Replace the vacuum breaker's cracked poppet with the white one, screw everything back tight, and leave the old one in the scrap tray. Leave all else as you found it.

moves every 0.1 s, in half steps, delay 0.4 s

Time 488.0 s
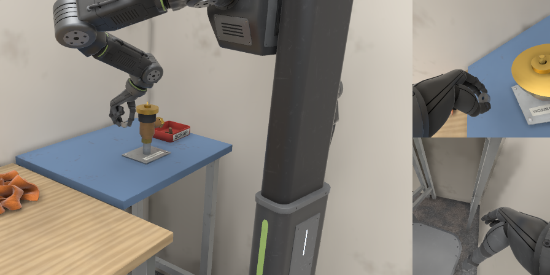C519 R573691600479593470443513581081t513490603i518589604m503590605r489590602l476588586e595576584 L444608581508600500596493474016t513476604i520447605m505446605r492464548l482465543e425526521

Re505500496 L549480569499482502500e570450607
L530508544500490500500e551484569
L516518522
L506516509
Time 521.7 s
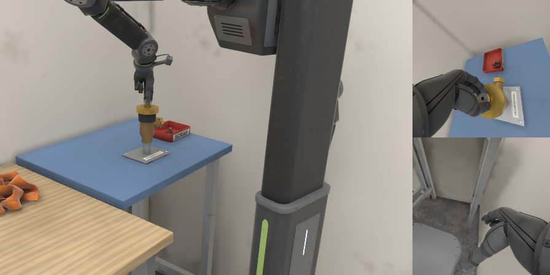C519 R573691600479593470443513581081t513490603i518589604m503590605r489590602l476588586e595576584 L458597603499598480498480402017t514475604i520446605m505445605r492466549l482467544e424506537

L498498496502622497500
L498498496500642497500
L498500496498656496500t497485495r499499499l500499500
L500500497498660496500e530540561
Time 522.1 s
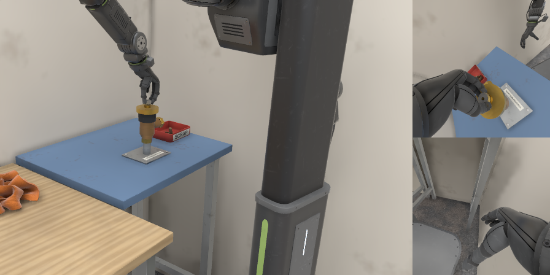C519 R573691600479593470443513581081t513490603i518589604m503590605r489590602l476588586e595576584 L458597603488598486439481423017t514476604i520447605m504446605r492465548l482467544e425500541

L498498496498662496500e535514577
L498498496498662496500e539496582
L498498496497662498500e547472593
L498498496497662500500e551454593
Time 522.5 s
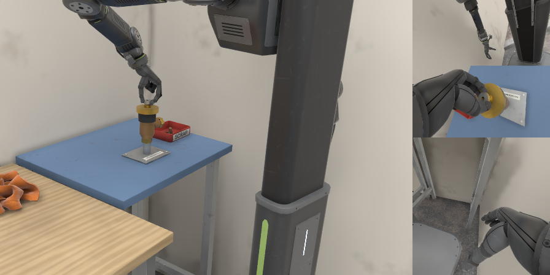C519 R573691600479593470443513581081t513490603i518589604m503590605r489590602l476588586e595576584 L458596603481598497403481483017t515475604i520446605m504445605r491464547l482465543e426512540

L497498498497662500500
L497498498497664500500e544462566
L497498498497664500500
L494498498499642502500t496485495m501507497e528470537
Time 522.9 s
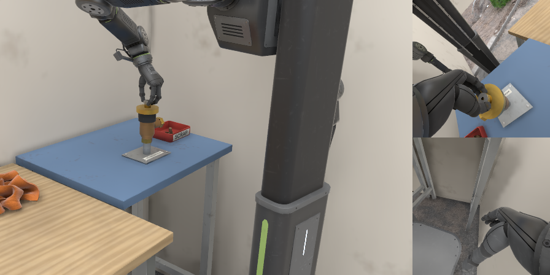C519 R573691600479593470443513581081t513490603i518589604m503590605r489590602l476588586e595576584 L458597603487598512424482563017t514476604i520447605m504446605r491464547l481465543e431513552

L496498499499596502500
hold
Lt496490497i499506498m500504498
Lt496488497i499507498m500505498
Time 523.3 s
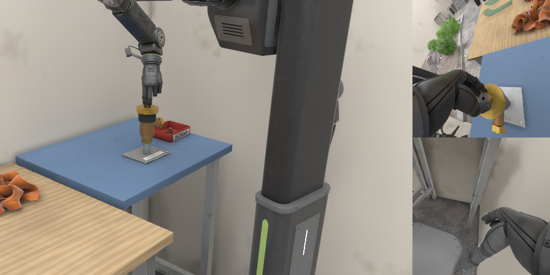C519 R573691600479593470443513581081t513490603i518589604m503590605r489590602l476588586e595576584 L458597603501598518499482598016t515476604i520446605m504448605r491464547l481465543e437507562

Lt496486495i499508497m500506497
Lt497484495i499509497m500507497
Lt498491498i499505499m500504499
L500498497500498500500t500499500i499500500m500501500
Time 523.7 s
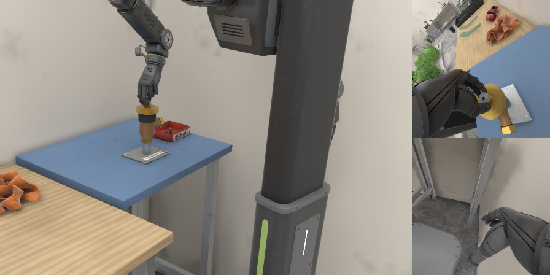C519 R573691600479593470443513581081t513490603i518589604m503590605r489590602l476588586e595576584 L458596603505598517529482594017t513476604i520446605m505447605r491464547l481465543e439504565

L500498497500484500500t500501500i500499500m500499500
L500500497500458500500t500502500i500498500m500498500
L500500497500424500500t500502500i500498500m500498500
L501500498500388500500t500503500i500497500m500497500e484520478
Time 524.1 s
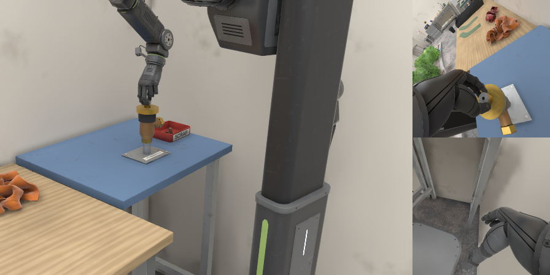C519 R573691600479593470443513581081t513490603i518589604m503590605r489590602l476588586e595576584 L458596603505598517529483594017t513476604i520446605m505446605r491464547l481465543e439504565

L502500497500360500500t500503500i500497500m500497500
L503500500500344500500i500497500r500500501l500500501e468514455
L503500500500336500500m500498500r500501504l501502502
L502500501501334498500r501503504l501503503e460504442
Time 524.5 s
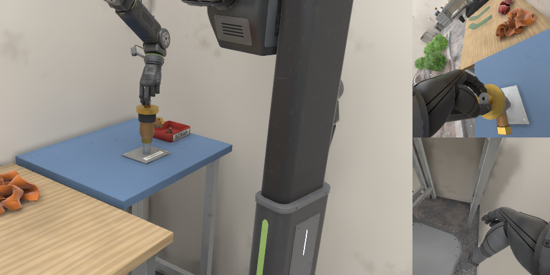C519 R573691600479593470443513581081t513490603i518589604m503590605r489590602l476588586e595576584 L458596603501598517506483598023t513479605i520444605m505444605r491464547l481465543e438506564

L502500501500356497500r500502505l500501503
L500498500500402497500r500500503l500500503
Lr500500503l501500502
Ll501501502
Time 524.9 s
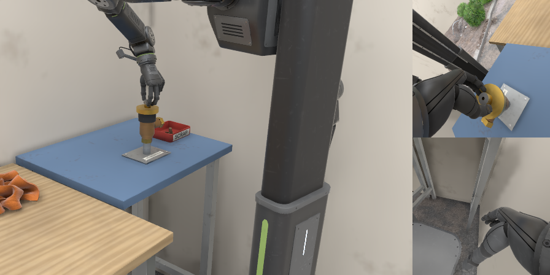C519 R573691600479593470443513581081t513490603i518589604m503590605r489590602l476588586e595576584 L458596603487598513432482571028t513481605i520440605m505441605r491465549l482466544e434509558

Lr500500502l500500501
Ll500500501
Lr500500501l500500501
Lt500494500i500506500m500505500
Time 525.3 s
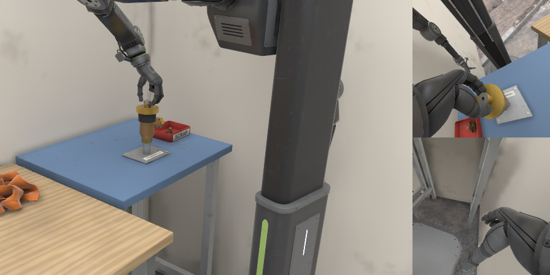C519 R573691600479593470443513581081t513490603i518589604m503590605r489590602l476588586e595576584 L458596603483598504406483528029t513481605i520440605m505440605r492466554l482467548e430508551

Ll500500501
L501500496502502501500i500506500m500505500
L501500496502504501500i500506500m500505500
L500500497502506501500t500496499i499502499m500501499
L498500496500510500500t501489497i499504498m500503498r500500499l501499499
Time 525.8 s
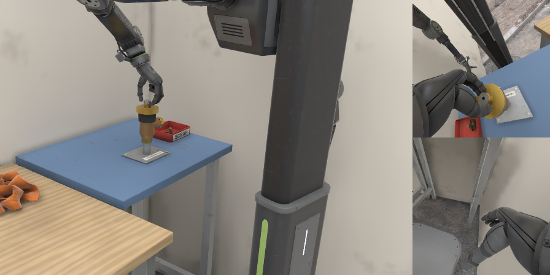C519 R573691600479593470443513581081t513490603i518589604m503590605r489590602l476588586e595576584 L458596603483599504405483526027t513480605i520441606m505441605r492466555l482468549e430508551

L498500496500524500500t501482494i498507497m500506497r500500497l501500498
L498500496500548500500t501481494i499508497m500507497l501500498e512504521
L498500496500578500500i499509497m500508497l501500498
L499500494500612500500r500500498l501500498e531498552
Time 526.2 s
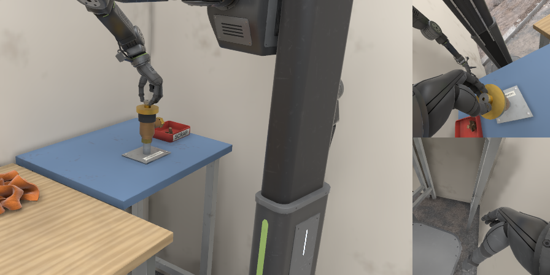C519 R573691600479593470443513581081t513490603i518589604m503590605r489590602l476588586e595576584 L458596603483598505406482528019t513478605i520447606m505446606r492466555l482468550e429508551

L497500493500636500500r500500498l500500498
L496500495500652500500t497483494r500500498l500500498e538486557
L497500498499658502500
L497500498499660502500t493483494i499507498r500500498l500500498e535476547
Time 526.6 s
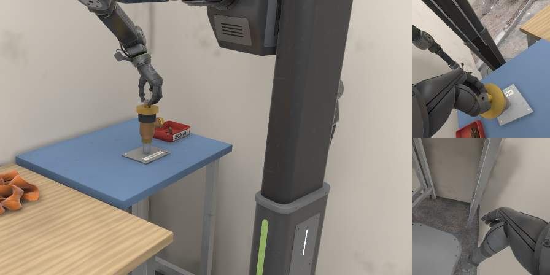C519 R573691600479593470443513581081t513490603i518589604m503590605r489590602l476588586e595576584 L458596603485598509413482547017t514475604i520446605m505446605r492466553l483467548e431509553

L497500498499640502500
L501500498499596502500t489485495i499505499r500499498l500499499
hold
Lt487487495i499503499m500507497l500499499
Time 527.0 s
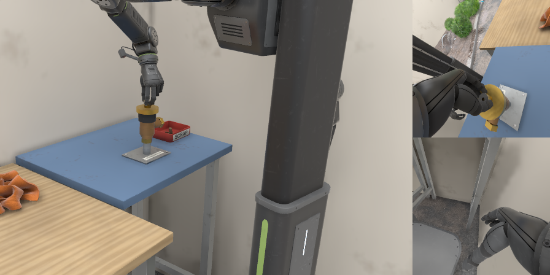C519 R573691600479593470443514581081t513490603i518589604m503590605r489590602l476588586e595576584 L458596603495598517468482593015t519475604i520448605m504447604r492466550l482467545e436508561

hold
Lm501508497r500499499l500499499
hold
Lt494494498i500502500m500504499
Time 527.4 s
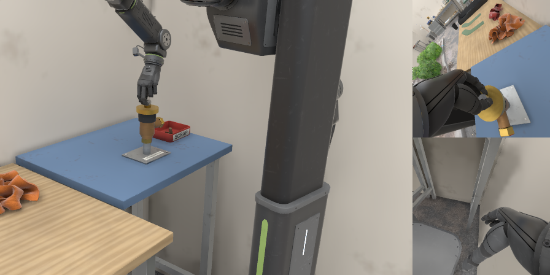C519 R573691600479593470443514581081t513490603i518589604m503590605r489590602l476588586e595576584 L457597603504598517526483595010t521471603i520450604m505447604r492466548l482466544e439505565

Lt499499500i500501500m499501500r500501501l500501500
L508500496501498498500t500501500i500499500m499499500
L505498496501496498500t498502500i500498500m500498500
L505490496501494498500t497502500i500498500m500498500
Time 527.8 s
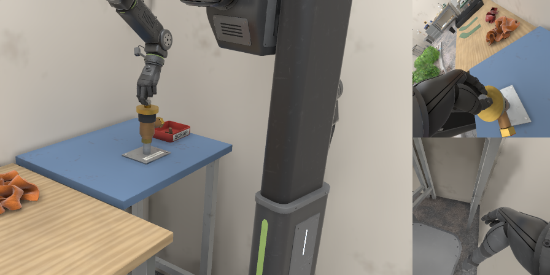C519 R573691600479593470443514581081t513490603i518589604m503590605r489590602l476588586e595576584 L457597603505599517529483594010t521471603i519450604m505447604r492465547l482465543e439505565

L502474497500492500500t497503500i500498500m500497500
L502458497497474498500t494510501i500491500m500492500r500500502l500500501
L501450496492444494500t491518501i500483500m500486501r500500503l501501504e491476491
L499450494488412489500t493519501i499480500m501483501r500501503e489478487
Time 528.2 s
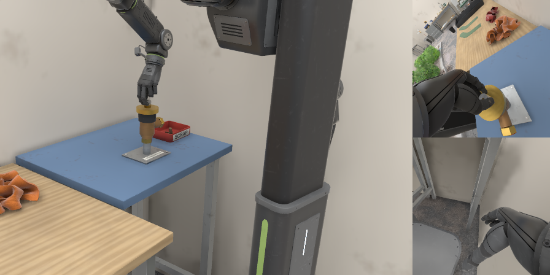C519 R573691600479593470443514581081t513490603i518589604m503590605r489590602l476588586e595576584 L458596603505598517529483594014t523473604i520448605m504445605r492466548l482466543e439505565

L496454495484390484500t496519500i500481500m501482500r500502503e489474485
L495456494484376478500t498517500i500483500m501482500r500500502l500499503e476480468
L496458492484368474500t499516498m500485499r500500502l500500503e461494445
L495458489489364470500i500493499l500500502
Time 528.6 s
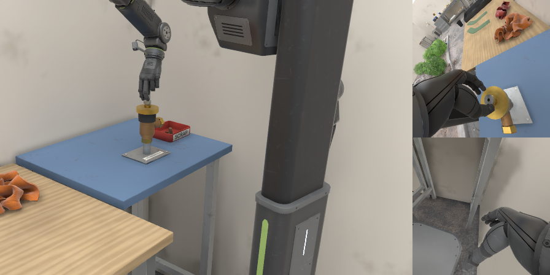C519 R573691600479593470443513581081t513490603i518589604m503590605r489590602l476588586e595576584 L458591602504599515512484598039t516486605i520435605m504434605r492466551l482467545e438502564

L493458485495364469500i500496499m500496500r500500502l500500501
L492460480501364468500l500500501e432522355
L492460477506364467500e436536326
L493462473512364469500r499499501e448538309
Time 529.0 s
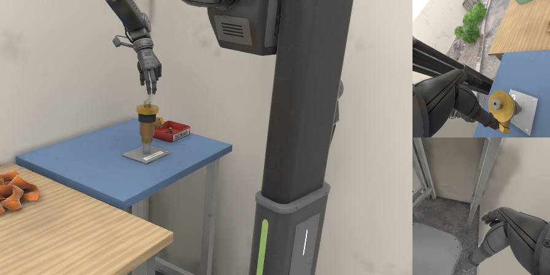C519 R573691600479593470443514581081t513490603i518589604m503590605r489590602l476588586e595576584 L458584601506599510449494586081t513508604i520414605m505413605r492467554l482467549e435499559

L491462469517368470500e465526305
L490460463523384472500e484514311
L487458453530412472500e501516324
L486464448530444475500
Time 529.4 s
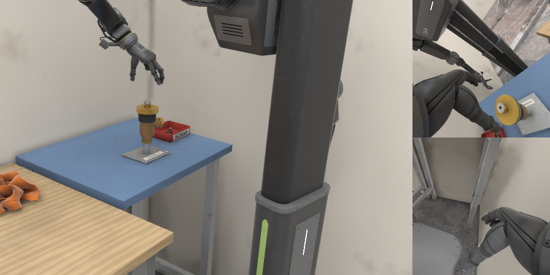C519 R573691600479593470443513581081t513490603i518589604m503590605r489590602l476588586e595576584 L457578599512598518405506530081t513511603i520411604m505410605r492467555l482467550e425502540

L486478451526470482500
L490492463
hold
hold
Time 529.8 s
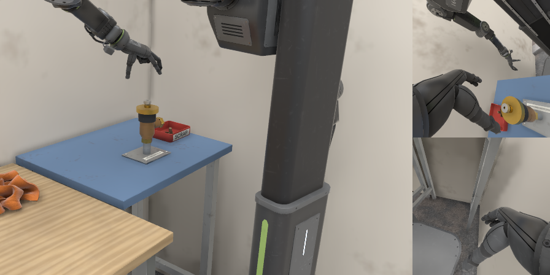C519 R573691600479593470443513581081t513490603i518589604m503590605r489590602l476588586e595576584 L456572594510593536406521474081t513511603i520411604m505410605r491466556l482467550e421505511

hold
L498500499
hold
hold
